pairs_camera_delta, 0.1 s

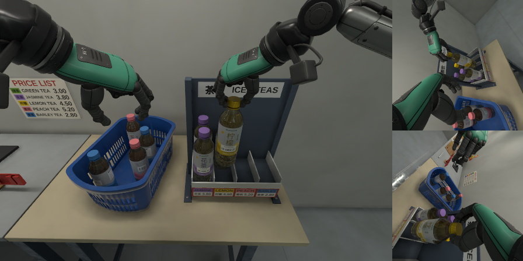R 94 -70 426, 11 52 84, -96 -16 22, 24, tips 16 28 124, 23 67 125, 5 67 125, -10 43 56, -22 42 51. L -137 -27 327, -17 55 82, -89 26 -36, 45, tips 15 -17 124, 23 -77 125, 6 -77 125, -10 -40 66, -22 -39 59. Base. Head 0 28. Camera 592, 0 -82 -58

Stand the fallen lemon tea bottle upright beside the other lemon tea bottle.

R: position x=+0 y=+18 z=+21 rotation rx=+0.2 ry=+0.2 rz=+0.1 grip=-15 thumb thumb_x=+2 thumb_y=+34 thumb_z=-15 index index_x=-2 index_y=-18 index_z=-6 middle middle_x=+0 middle_y=-18 middle_z=-8 ring ring_x=+0 ring_y=+0 ring_z=+0 little little_x=+1 little_y=-1 little_z=+0 | L: position x=+0 y=+1 z=+0 grip=-1 thumb thumb_x=+0 thumb_y=+0 thumb_z=+0 index index_x=+0 index_y=+0 index_z=+0 middle middle_x=+0 middle_y=+0 middle_z=+0 ring ring_x=+0 ring_y=+0 ring_z=+0 little little_x=+0 little_y=+0 little_z=+0 | base forward=+0 left=+0 turn_left=+0.0
